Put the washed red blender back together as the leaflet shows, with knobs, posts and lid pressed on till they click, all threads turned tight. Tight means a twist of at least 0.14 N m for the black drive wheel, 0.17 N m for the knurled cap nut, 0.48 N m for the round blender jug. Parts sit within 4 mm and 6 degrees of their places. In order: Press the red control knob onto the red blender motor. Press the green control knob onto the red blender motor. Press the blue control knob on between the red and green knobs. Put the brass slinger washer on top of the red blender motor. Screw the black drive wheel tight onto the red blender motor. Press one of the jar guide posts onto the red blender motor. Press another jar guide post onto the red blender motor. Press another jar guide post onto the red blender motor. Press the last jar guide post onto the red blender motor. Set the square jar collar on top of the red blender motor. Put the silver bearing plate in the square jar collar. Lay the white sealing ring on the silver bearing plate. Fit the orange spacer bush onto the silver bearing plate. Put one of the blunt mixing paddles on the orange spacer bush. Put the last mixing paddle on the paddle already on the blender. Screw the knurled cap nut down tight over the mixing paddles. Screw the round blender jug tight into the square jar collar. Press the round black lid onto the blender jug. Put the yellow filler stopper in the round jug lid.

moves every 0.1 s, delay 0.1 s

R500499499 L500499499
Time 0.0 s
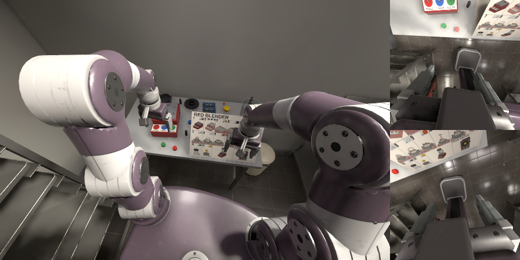C554 R546643323500600499596500473094e552539272 L462631347500600500596500473094e463535289

R500497499 L500497499
R500490499e500491500 L500490499e500491500
R501482499e500482500 L501481499e500482500
R501476499e500478499 L501475499e500478499
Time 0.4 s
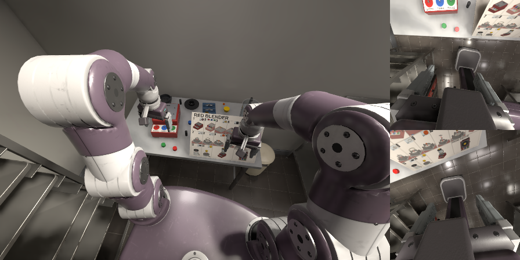C554 R546642323500600499596500473094e552539272 L462630347500600500596499473094e463535289

R500474499e500478497 L500475498e500479498
R500477499e500479499 L500477499e500479499
R500479498e500479500 L500478499e500479500
R500482499e500480502 L500481499e500480501
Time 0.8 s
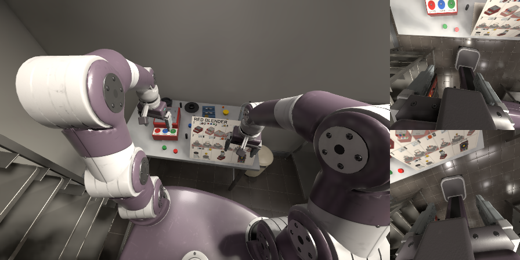C554 R546641323500600500596500473094e552538271 L462629347501600500596499473094e463535288

R500488499e500483504 L500488499e500483504
hold
hold
hold
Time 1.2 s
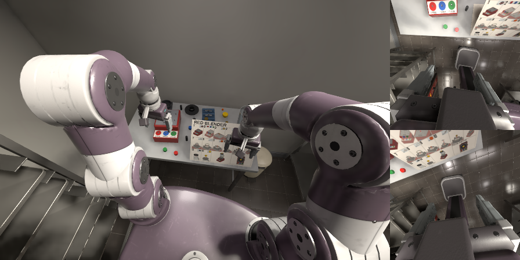C554 R546643323500600499596500473094e552539272 L462631347500600500596499473094e463535289

hold
hold
B501501500
B505507502
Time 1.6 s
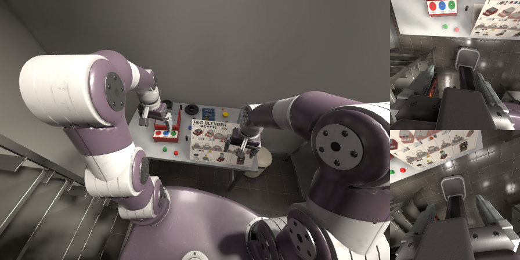C554 R546643323500600500596500473094e552539272 L462631347500600500596499473094e463535289

B512515504
B519522506
B524529508
B529537510
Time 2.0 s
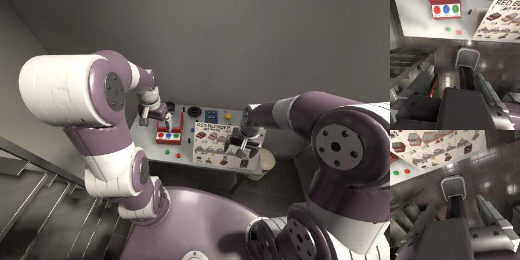C554 R545642323500600500596500473094e552539271 L461630347500600500596500473094e464535288

B534543511
B537546512
B540549513
B541552514
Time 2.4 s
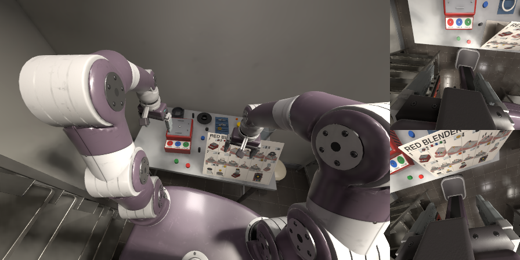C554 R546642323500600500596500473094e552539272 L462631347500600500596500473094e463535289

B542553514
B542552513
B541550513
B538548513
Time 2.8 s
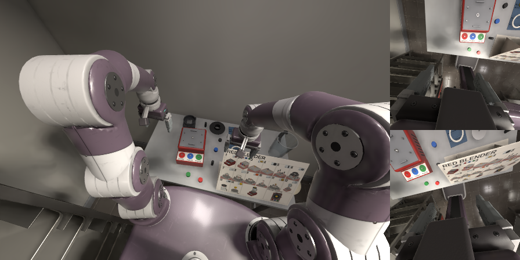C554 R546643322500600499596500473094e552539271 L462631346501600500596499473094e464535288

B534543512
B530538510
B526531508
B520525506
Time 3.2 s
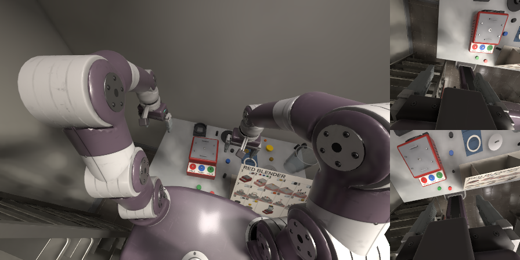C554 R546642322500600499596500473094e554539269 L462631346501600500596499473094e465535286

B514517504
B507509502
hold
hold
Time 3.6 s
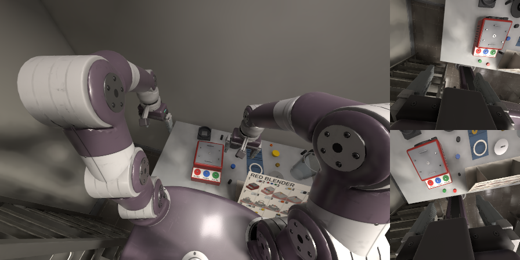C554 R546643322500600499596500473094e553539270 L462631346501600499596499473094e464535287

hold
hold
R499500502
hold
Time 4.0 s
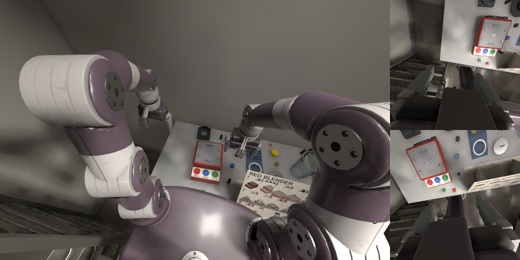C554 R546643323500600499596500473094e552539272 L462631347500600500596499473094e463535289

hold
hold
hold
R512505496 L508507496500500500460
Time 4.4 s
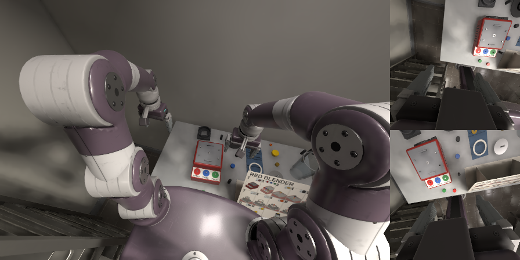C554 R546643323500600499596500473094e552539272 L462631347500600500596499473094e463535289

R525512495 L517518495500501500500
R541519494 L529529493
R553525492 L537536491501502500500
R559528490 L541541489
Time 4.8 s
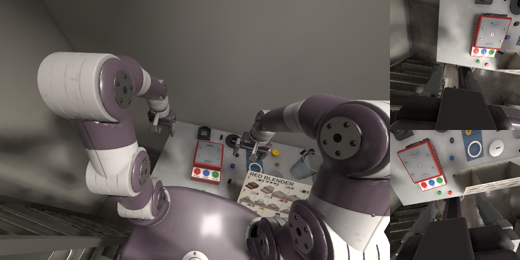C554 R562651320499600499596501473094e558541276 L473643344500600500596500471054e467537295

R559528490 L542542488500501499500
R555526490501500499500 L542543488500502499500
R549523491 L541543487
R536517493 L540543484501502499500
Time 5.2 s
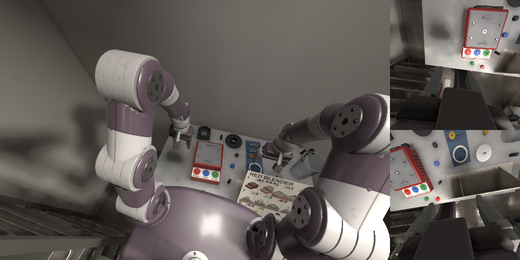C554 R585662317498600500596502473094e570547282 L490662339499600499595501469054e477544307

R523510495 L538543482
R510504496 L536544479500502498500
R502501498 L534544476500502498500
L531544473500502499500
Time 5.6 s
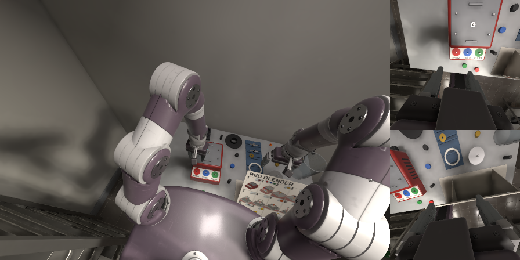C554 R591665316499600500596501473094e574549284 L506681330499600499594501467054e495557315

L529544471501502499500
Re500500500 L527544468501502499500e548538500
L525543465500502499500e547540492
L523543464e543542484
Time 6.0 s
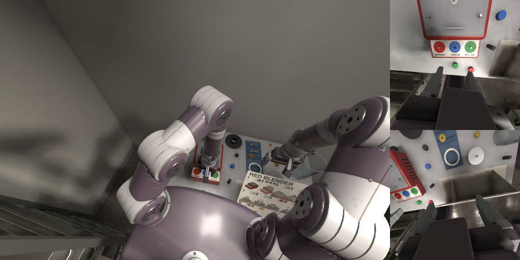C554 R591666316499600500596501473094e574549284 L519703315499600500593501464054e515574314

L522543463500502498500
L521543463
L520543465500501499500
R499499499 L518542470500501499500
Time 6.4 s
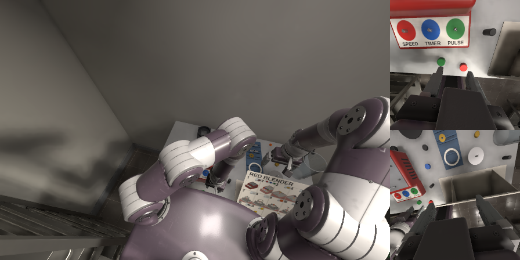C554 R591665316500600500596501473094e573549284 L528720302499600500593501462054e531593303

L514539476500502499500
L508530485
L504520494
L501510498
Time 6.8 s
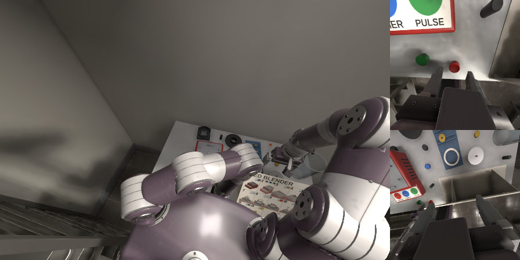C554 R591665316499600500596501473094e573549284 L532734295499600500592501461054e536607296

hold
hold
L499499500500500499500
hold
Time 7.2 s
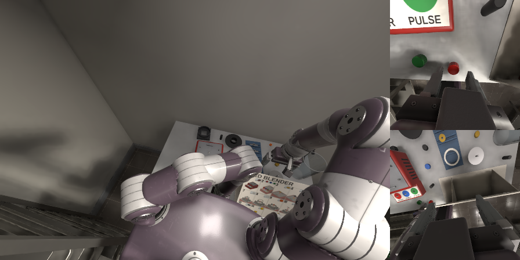C554 R591665316499600500596501473094e574549284 L532734295500600500592500461054e536607296

hold
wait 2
R498498499 L499499499
R497498499
hold
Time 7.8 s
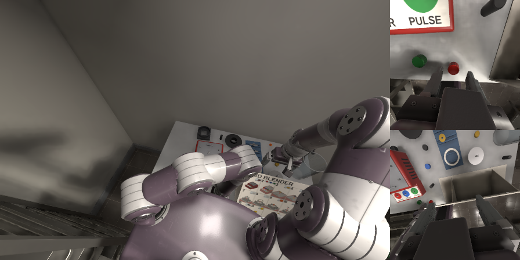C554 R591665316499600500596501473094e573549283 L532734295500600500592500461054e536607296

L498499499
hold
hold
L498507501
L497514501
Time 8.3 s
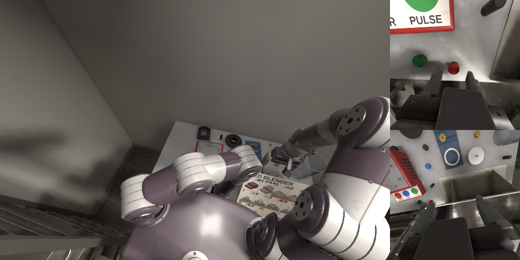C554 R591665316499600500596501473094e573549283 L532735295500600500592500461054e536609297

L498516501
L499514500
L499508499
hold
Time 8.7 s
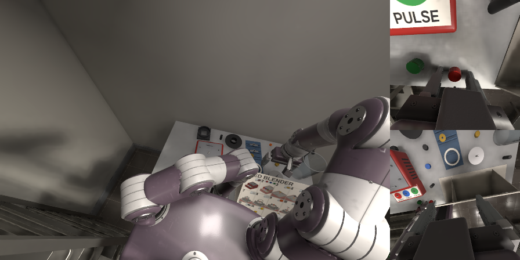C554 R591665316499600500596501473094e573549283 L531741295500600500592500461054e536615297

hold
L499499500500500500460
L499499500500500500460
L499499500500500500460
L499499499500500500471
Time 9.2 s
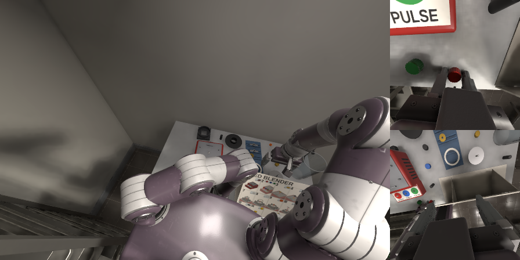C554 R591665316499600500596501473094e573549283 L531741295500600500592500461029e536614297

L499498499
L498488501
L495476504
L487465514500501500500
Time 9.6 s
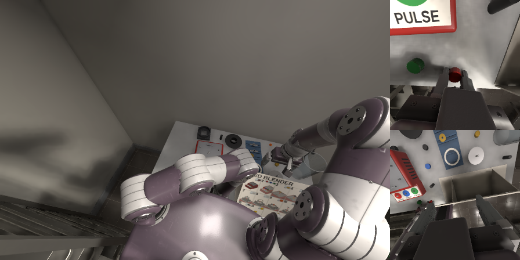C554 R590665316499600500596501473094e573549283 L531738296500600500592500461029e535609298

L478460526
L471464537
L465472543500501501500
L462478546
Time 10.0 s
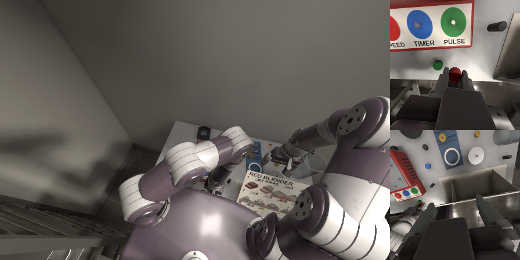C554 R590665316499600500596501473094e573549284 L521722308501600499591499460029e524594315

L462482546501501501500
L465488542
L470495537
L480504524501501501500
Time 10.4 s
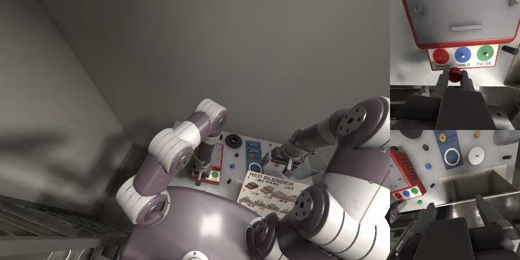C554 R591665316499600500596501473094e574549283 L507716327501600499591499458029e506589331

L490509512
L496507504
hold
hold
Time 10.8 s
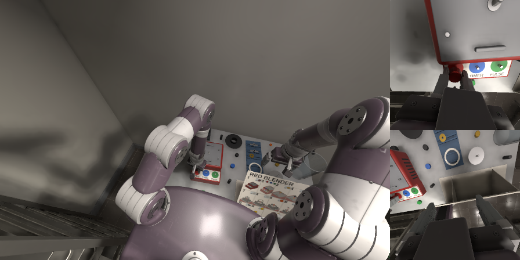C554 R591665316499600500596501473094e573549283 L502719332500600500591500458029e504592334

hold
hold
L500501500
L500503500
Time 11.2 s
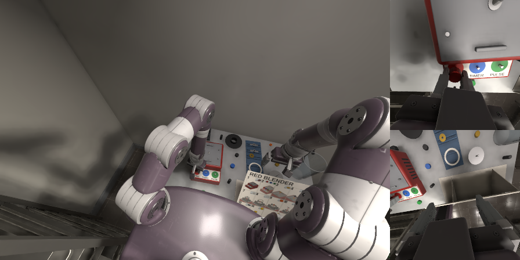C554 R591665316499600500596501473094e574549283 L503719332500600500591500458029e504592334

L501503500
L501503500
L500503499
L499504499
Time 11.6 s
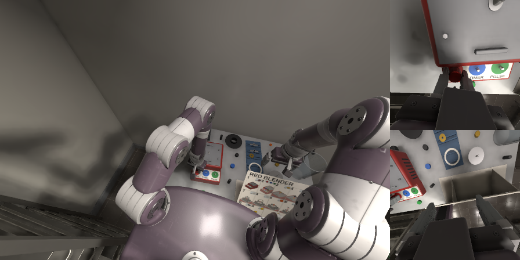C554 R591665316499600500596501473094e573549283 L503721332500600500591500458029e504594334

L499505499
L499505499
R499499499 L499505500
L499505500
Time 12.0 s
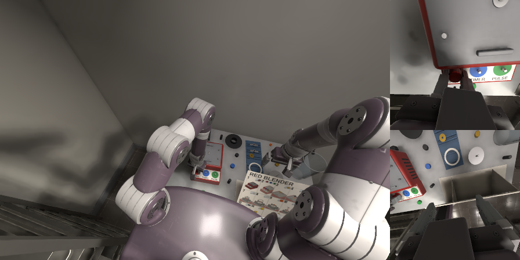C554 R591665316499600500596501473094e573549283 L503723332500600500591500458029e504596335

L499504499
L499506499
L499508499
L499510499
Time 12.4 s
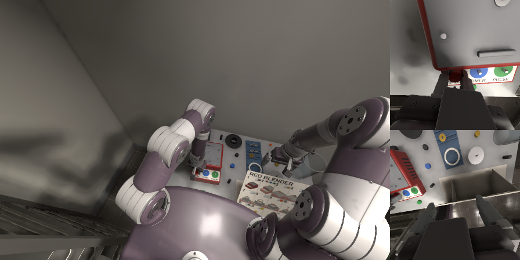C554 R591665316499600500596501473094e574549284 L503724333500600500591500458029e505597336

L499512500
L499514500
L499515499
L499500501
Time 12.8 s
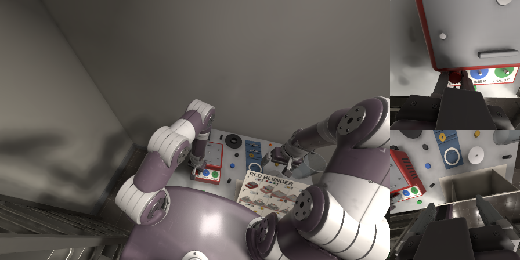C554 R591665316499600500596501473094e574549285 L503725334500600500591500458029e505598337

hold
hold
hold
hold
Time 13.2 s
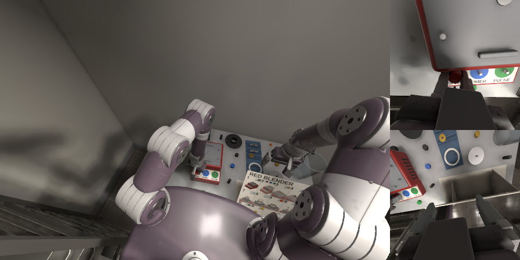C554 R591665316499600500596501473094e573549283 L503724333500600500591500458029e504597336

hold
L499499500
hold
hold
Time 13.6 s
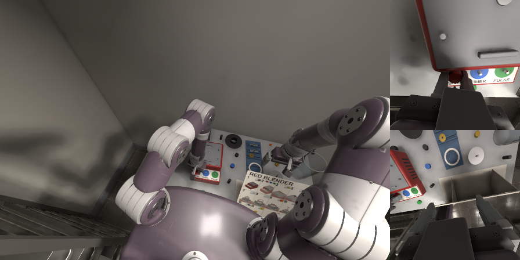C554 R591665316499600500596501473094e573549283 L503724333500600500591500458029e504597335

hold
L499499499
hold
hold
R499500499
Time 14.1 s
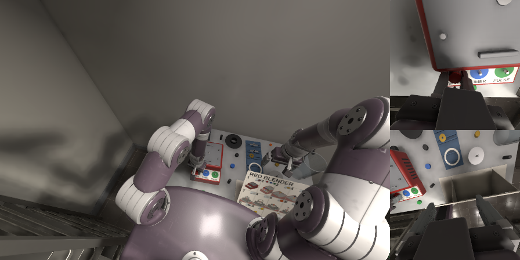C554 R591665316499600500596501473094e573549283 L503725332500600500591500458029e505597335

hold
L499499499500500500510
hold
hold
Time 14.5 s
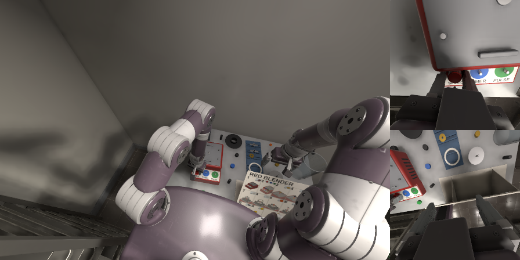C554 R591665316499600500596501473094e573549283 L503724332500600500591500458039e505597335

hold
L500494500
L500485500
L501476495
L504470486
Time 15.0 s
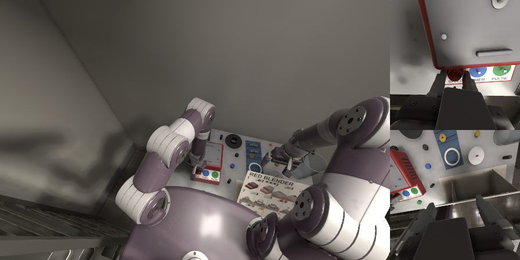C554 R591665316499600500596501473094e573549283 L503720332500600500591500458039e504591333

L508477473500500500515
L513494460
L515511455
L515526454
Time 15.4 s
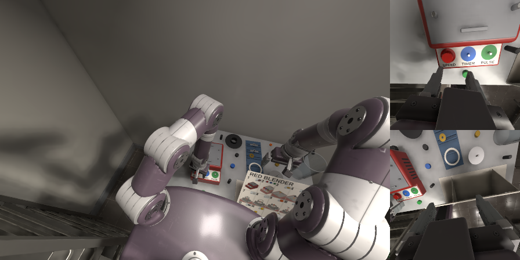C554 R591665316500600500596500473094e574549283 L508714320500600501591500458054e515588323

L512535462
L507539474
L503535485
L500526493
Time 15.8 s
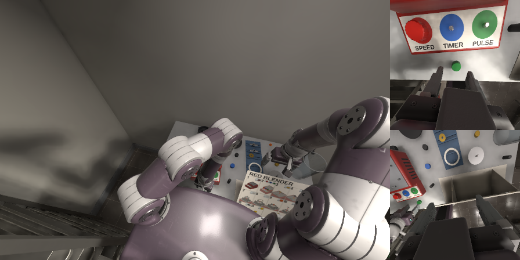C554 R590665316499600500596501473094e573549284 L512729306499600500591501458054e525605314

L499514497
L499505499
hold
hold
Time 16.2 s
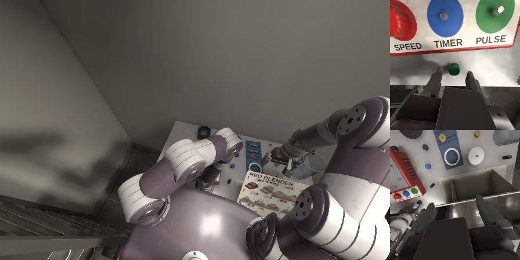C554 R591665316499600500596501473094e573549283 L513734305500600500591500458054e526609313

hold
L499507500
L498515500
L498516499
